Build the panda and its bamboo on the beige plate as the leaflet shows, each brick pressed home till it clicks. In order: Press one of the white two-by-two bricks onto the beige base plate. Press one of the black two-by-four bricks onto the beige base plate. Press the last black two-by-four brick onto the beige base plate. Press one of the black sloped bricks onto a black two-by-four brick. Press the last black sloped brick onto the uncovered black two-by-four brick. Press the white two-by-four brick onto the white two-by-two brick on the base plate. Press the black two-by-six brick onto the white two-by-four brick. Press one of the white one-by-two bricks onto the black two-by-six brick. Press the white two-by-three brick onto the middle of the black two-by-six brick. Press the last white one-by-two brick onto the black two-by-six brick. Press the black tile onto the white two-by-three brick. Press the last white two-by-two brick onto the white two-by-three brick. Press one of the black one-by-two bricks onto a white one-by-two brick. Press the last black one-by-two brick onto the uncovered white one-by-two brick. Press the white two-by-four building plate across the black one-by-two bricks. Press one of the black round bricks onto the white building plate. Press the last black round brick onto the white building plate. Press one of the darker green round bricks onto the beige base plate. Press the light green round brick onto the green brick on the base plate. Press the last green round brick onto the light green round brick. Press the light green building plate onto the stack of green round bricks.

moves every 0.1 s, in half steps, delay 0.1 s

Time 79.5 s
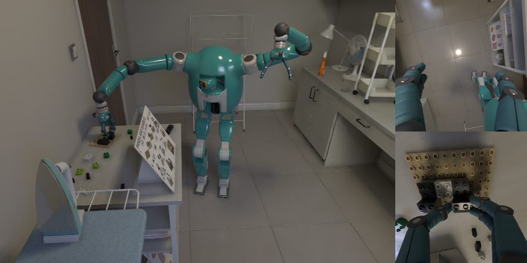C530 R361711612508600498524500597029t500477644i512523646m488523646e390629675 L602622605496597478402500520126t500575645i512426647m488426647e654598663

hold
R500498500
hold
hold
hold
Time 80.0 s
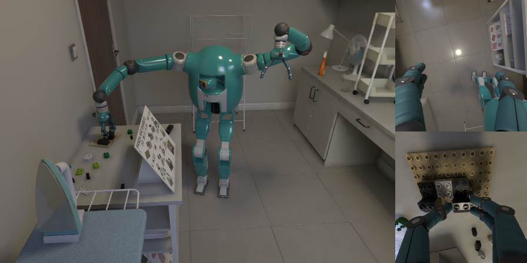C530 R361711612508600498524500597031t500476644i512524646m488524646e390629675 L602622605496597478402500520126t500575645i512426647m488426647e654598663

Rt500501501i500496500m500497500
Rt500508501m500491500
Rt500502501i500495500m500496500
Rt500502499i500497499m500499499
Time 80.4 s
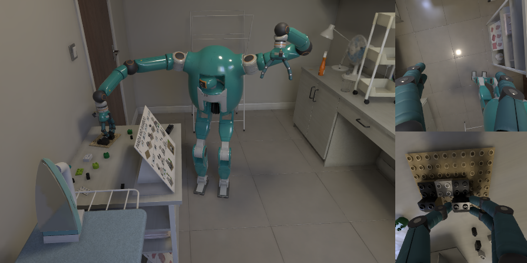C530 R361711612508600498524500597028t500477646i512522647m488522647e390629675 L602622605496597478402500520126t500575645i512426647m488426647e654598663

Rt500511495i500490497m500492497
Rt500521491i500485494m500486495
Rt500523490i500483493m500484494
Ri500482494m500483494
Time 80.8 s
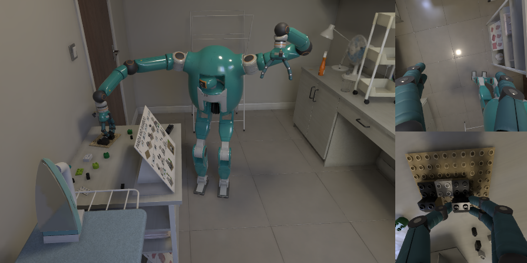C530 R361711612508600498524500597026t500478644i512521646m488521646e390629675 L602622605496597478402500520126t500575645i512426647m488426647e654598663

Ri500482494
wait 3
R500498500
hold
R497498501498500499500
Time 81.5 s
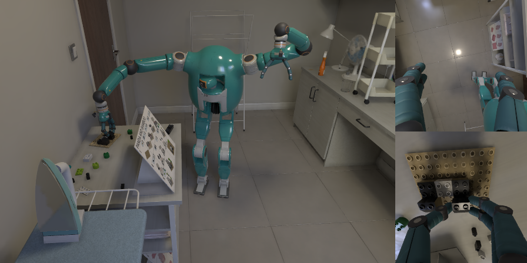C530 R361710612508600498524500597026t500478644i512521646m488521646e390629675 L602622605496597478402500520126t500575645i512426647m488426647e654598663

R496500502
hold
R500502500
R500504500
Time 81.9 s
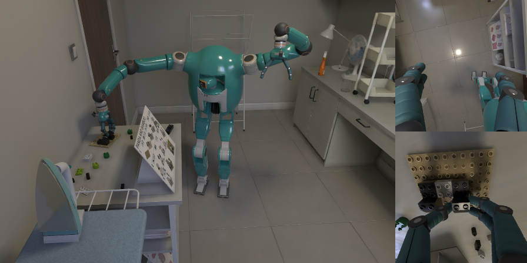C530 R360710612508600498524500597026t500478644i512521646m488521646e390629675 L602622605496597478402500520126t500575645i512426647m488426647e654598663

R500508500
R500512500
R500516500
R502526501
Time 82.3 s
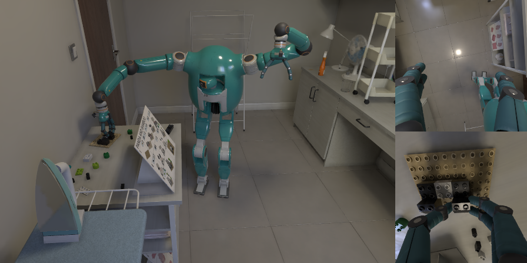C530 R360711612508600497524501597026t500479644i512521646m488521646e390629675 L602622605496597478402500520126t500575645i512426647m488426647e654598663

R502536501
R502536501501500498500
hold
R502524501
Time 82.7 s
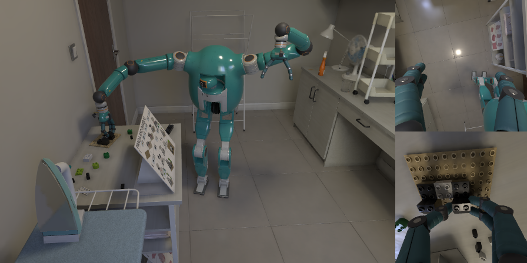C530 R360712612508600496524502597025t500479644i512521646m488522645e391630675 L602622605495597478402500520126t500575645i512426647m488426647e654597663

R502512501
R502512501
R502512501
hold
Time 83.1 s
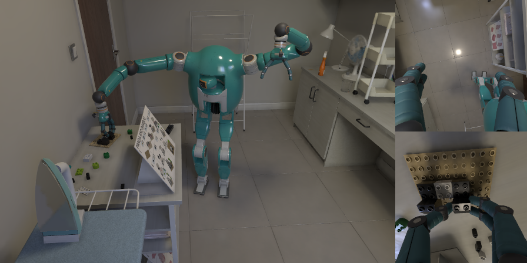C530 R360712612508600497524501597025t500479643i512522646m488522645e390630675 L602622605496597478402500520126t500575645i512426647m488426647e654598663

hold
R500504500t500516495i500486496m500487497
R500498500500500500500t500505499i500495499m500495499
R501498498t500499500i500501500m500501500
Rt500498500i500502500m500502500
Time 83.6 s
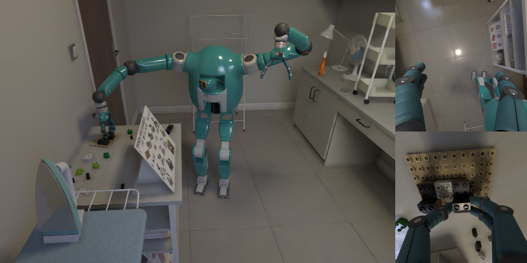C530 R360711612508600497524501597027t500478644i512522646m488522646e390630675 L602622605496597478402500520126t500575645i512426647m488426647e654598663

hold
Rt500500499
R499498502
hold
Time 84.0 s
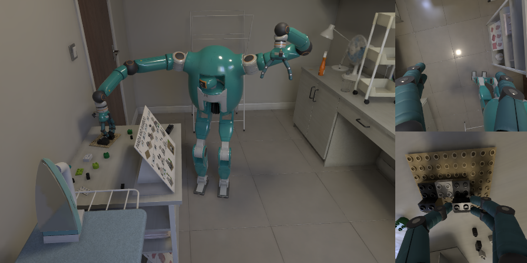C530 R361711612508600497524501597031t500476644i512524647m488524646e390629675 L602622605496597478402500520126t500575645i512426647m488426647e654598663

R500498500
hold
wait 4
R499502502
hold
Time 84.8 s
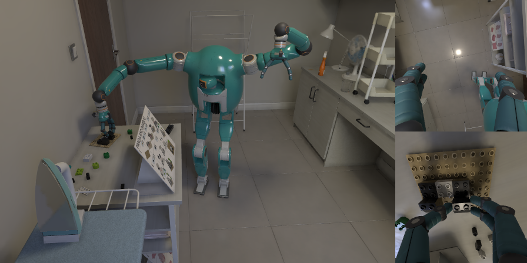C530 R360711612508600497524501597031t500476644i512524647m488525646e390629675 L602622605496597478402500520126t500575645i512426647m488426647e654598663

hold
hold
Rt500504502i500495500m500493501
Rt500507502m500491501
Rt500496501i500499500m500501500
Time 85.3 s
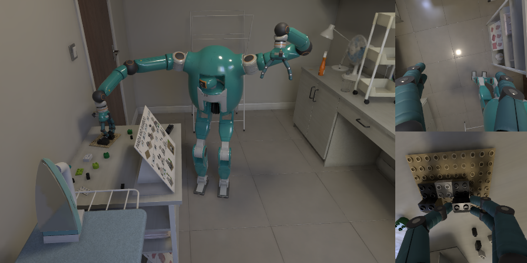C530 R360711612508600497524501597029t500477645i512523647m488523647e390629675 L602622605496597478402500520126t500575645i512426647m488426647e654598663

Rt500506497i500494498m500495497
Rt500516493i500488496m500489495
Rt500523490i500483494m500484494
hold
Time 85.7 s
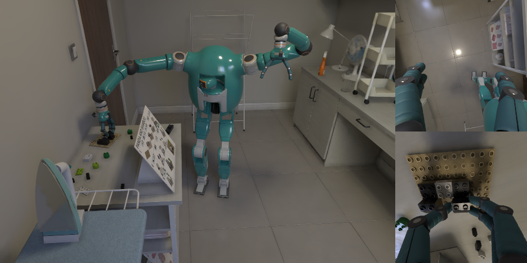C530 R360711612508600497524501597026t500478644i512522646m488522646e390629675 L602622605496597478402500520126t500575645i512426647m488426647e654598663

Rt500521491i500482494m500483494
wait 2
R500492500
R502486501
R502484501
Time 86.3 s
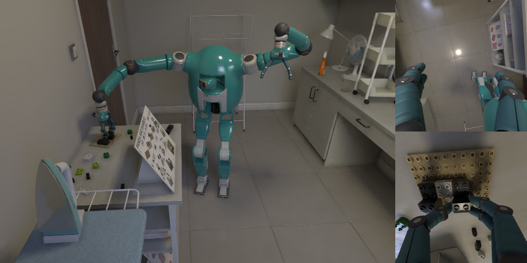C530 R360710612508600497524501597026t500479644i512521646m488521646e390629675 L602622605496597478402500520126t500575645i512426647m488426647e654598663

R500490500
hold
R500500500
hold
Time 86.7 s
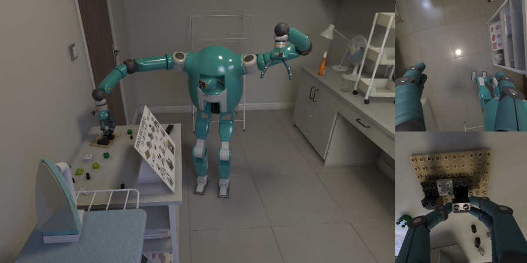C530 R361708612508600497524501597026t500479644i512521646m488521646e390628676 L602622605496597478402500520126t500575645i512426647m488426647e654598663

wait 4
R500508500
R500514500504498498500
R500514500
R500510500
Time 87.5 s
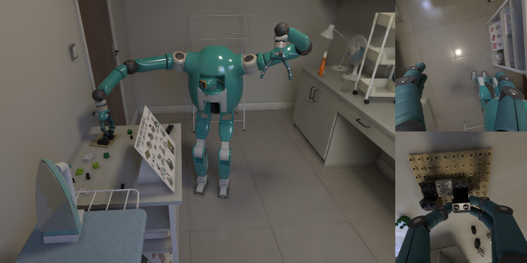C530 R361710612509600499523499597026t500479644i512521646m488521646e391630674 L602622605496597478402500520126t500575645i512426647m488426647e654598663

R500508500
R500510500
R500512500
R500516500
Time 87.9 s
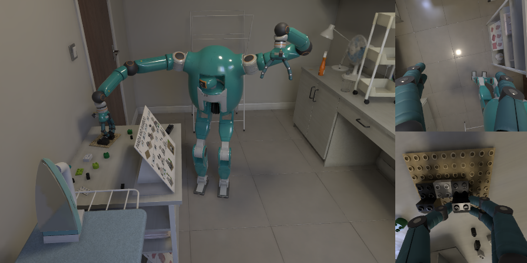C530 R361712612509600499523499597026t500479644i512521646m488522646e391630674 L602622605496597478402500520126t500575645i512426647m488426647e654598663

R500524500
R502528501
R500524500
hold
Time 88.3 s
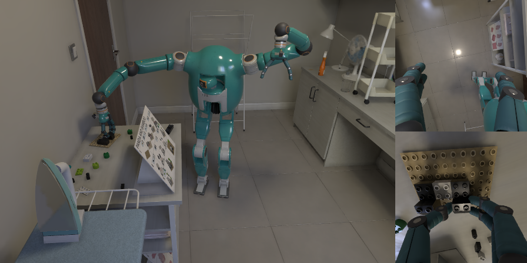C530 R361713612509600498524500597025t500479644i512521646m488522646e391631674 L602622605495597478402500520126t500575645i512426647m488426647e654597663

R500516500
R501508503
R499508502
R500508500
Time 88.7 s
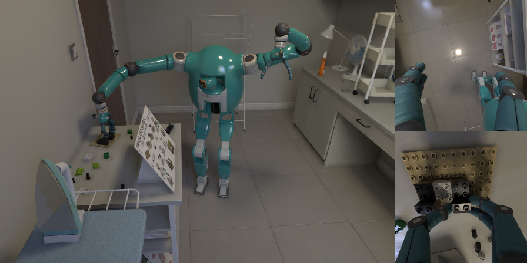C530 R361713612509600499523499597025t500479644i512522646m488522646e391631674 L602622605496597478402500520126t500575645i512426647m488426647e654598663

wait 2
R500504500t500515495i500486496m500487496
R500502500t500505499i500495499m500495499
R500502500t500499500i500501500m500501500
Rt500498500i500502500m500502500
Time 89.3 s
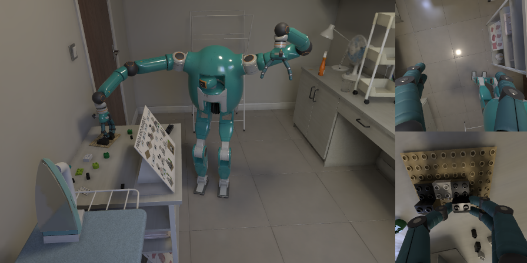C530 R361712612509600499523499597028t500478644i512523646m488523646e391631674 L602622605496597478402500520126t500575645i512426647m488426647e654598663

Rt500498500i500503500m500503500
hold
R500498500i500501500m500501500
R502490501
R508468503500498500500
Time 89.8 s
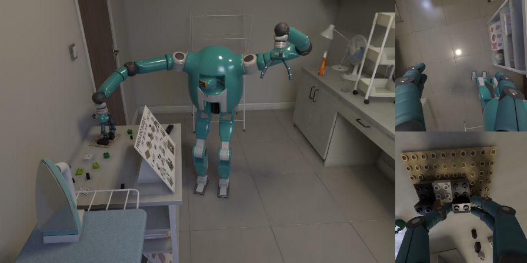C530 R361712612509600499523499597032t500476644i512525646m488525646e391631674 L602622605496597478402500520126t500575645i512426647m488426647e654598663

R519450508500492500500e491458525
R545446515497470501500i500501500
R573458524497446501500t500498500i500502500m500501500
R579470526497432501500t500497501
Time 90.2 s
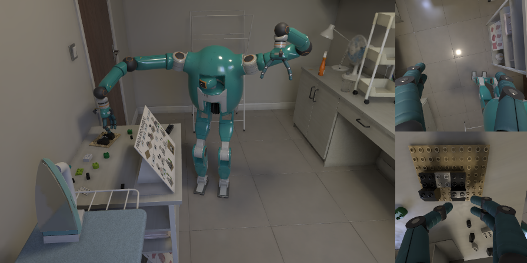C530 R368703614509600499508500600033t500476644i512526646m488525646e388621682 L602622605496597478402500520126t500575645i512426647m488426647e654598663

R574482525497430501500t500497501m500502500
R569490522497428498500
R566494520496428499500
R563498520497428501500t500499500
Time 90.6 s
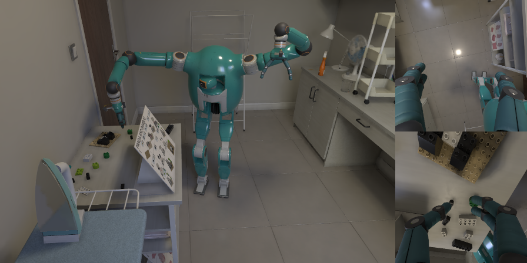C530 R382699619509600501463502593037t500473645i512527647m488527646e387617688 L602622605496597478402500520126t500575645i512426647m488426647e654598663

R562502519497430501500
R560506518496430502500
R562508519496430502500e499492504
R563512520496428502500e499494504
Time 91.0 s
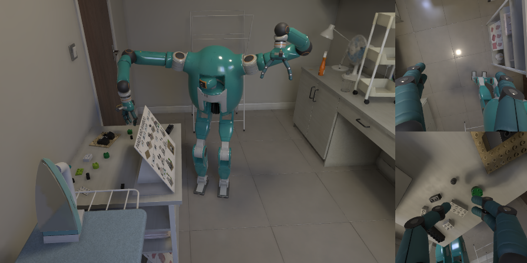C530 R397700623505600502417503555038t500472645i512527647m488527646e386616691 L602622605496597478402500520126t500575645i512426647m488426647e654597663

R568514521495428504500e498498499
R573522524495430504500e499506494
R574520522495434504500e499504490
R567520522496446502500
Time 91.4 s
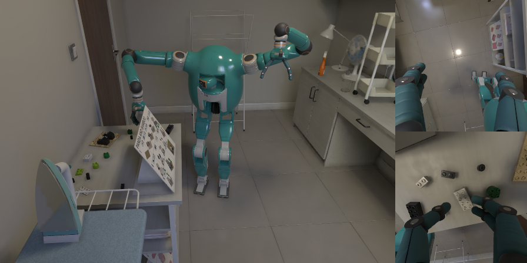C530 R410702627502600501401502511038t500472645i512527647m488527646e387616691 L602622605496597478402500520126t500575645i512426647m488426647e654597664

R554514519499462502500
R529508510499482502500
R511504502
hold
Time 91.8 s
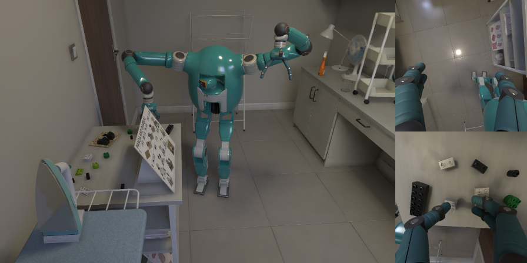C530 R422706631499600499402499481038t500472645i512527647m488527646e387617689 L602622605496597478402500520126t500575645i512426647m488426647e654598663

R500500500501500498500
hold
hold
hold
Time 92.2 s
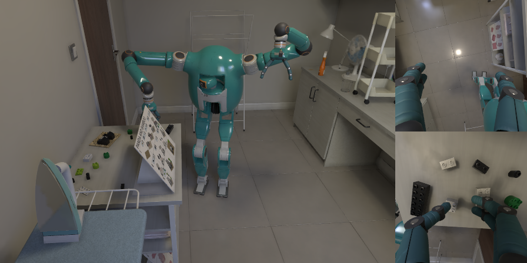C530 R422706631500600500402500481038t500472645i512527647m488527646e387617689 L602622605496597478402500520126t500575645i512426647m488426647e654598663

B500495501
B500487504
B500479506
B500474507
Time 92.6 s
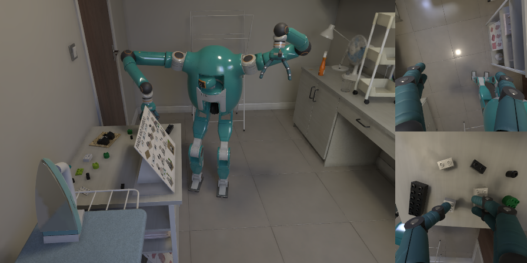C530 R420705630500600500402500481038t500472645i512527647m488527646e385617688 L600622606495597478402500519126t500575645i512426647m488426647e652598664

B500472508
R500500500 B500475507
B500482505
B500491503
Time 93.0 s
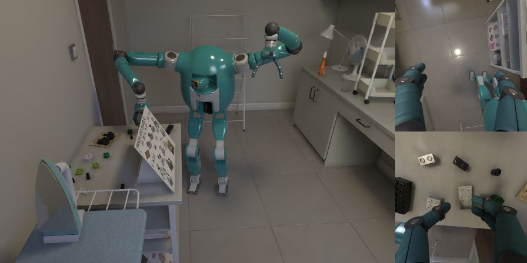C530 R409706631500600500402500479038t500472645i512527647m488527646e372617687 L589622610496597477401500517126t500575645i512426647m488426647e640598670

hold
hold
hold
hold
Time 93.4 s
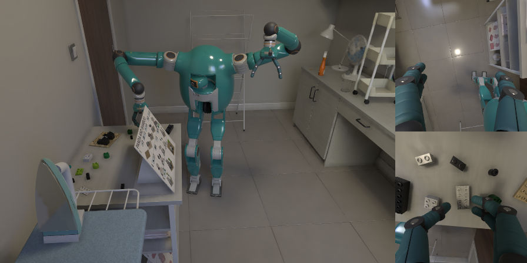C530 R409706630500600500402500478038t500472645i512527647m488527646e372617687 L590622610496597478401500517126t500575645i512426647m488426647e640598670

hold
hold
hold
R496526502t500498500i500502500m500502500
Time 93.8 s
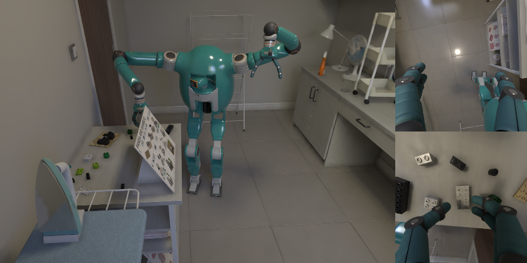C530 R409706630500600500402500478038t500472645i512527647m488527646e372617687 L590622610496597478401500517126t500575645i512426647m488426647e640598670

R490550503
R490558503500498500500
R493550503
R499530502
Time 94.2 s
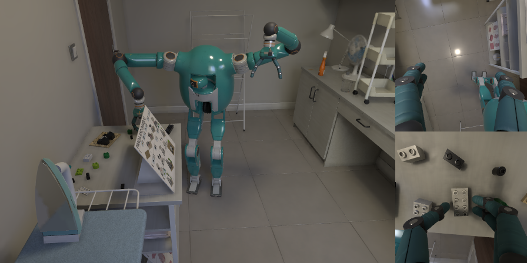C530 R407717631500600500403500477042t500470645i512529647m488529646e372622685 L590622610496597478401500517126t500575645i512426647m488426647e640598670

R500510500
hold
hold
Rt500504500i500496500m500497500
Rt500511500i500488500m500489500
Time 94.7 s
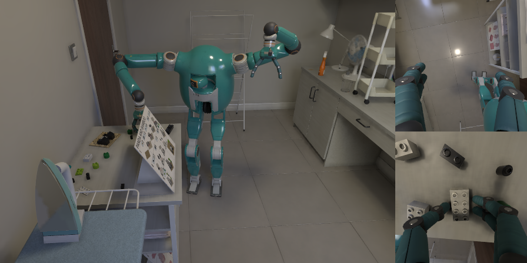C530 R407718631500600500403500477042t500470645i512529647m488529646e372622685 L590622610496597478401500517126t500575645i512426647m488426647e640598670

Rt500511500i500488500
Rt500507500i500497500
Rt500505498i500496498m500498499
Rt500514494i500490496m500492497
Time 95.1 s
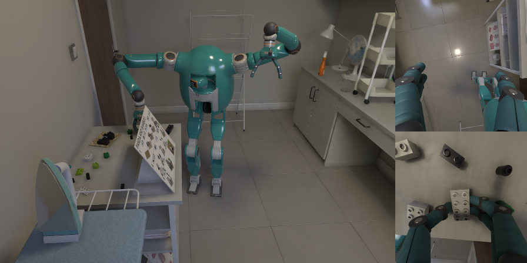C530 R407718631500600500403500477028t500477646i512522647m488522647e372622685 L590622610496597478401500517126t500575645i512426647m488426647e640598670

Rt500522490i500482493m500485494
Rm500484494
R498496499t500522491i500480493m500482494
R489480495500502500500
